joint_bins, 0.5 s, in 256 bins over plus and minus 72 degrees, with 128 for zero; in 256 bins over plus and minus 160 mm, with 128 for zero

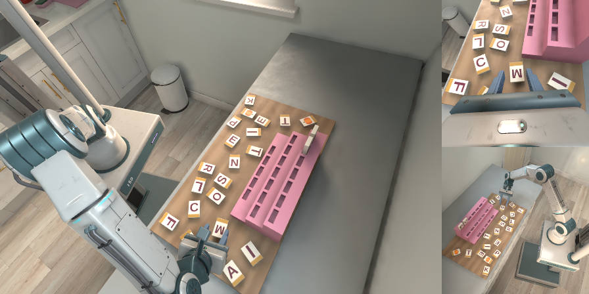R joints 37 46 5 90 35 75 40, 538 -157 57, 0 71 -71, 100 -1 -1, 47. Torso joints 512. Base. Camera 670 -281 718, -26 50 -83, 95 30 -11

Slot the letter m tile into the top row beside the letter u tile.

128 134 128 127 128 125 125 108 128 128 128 128
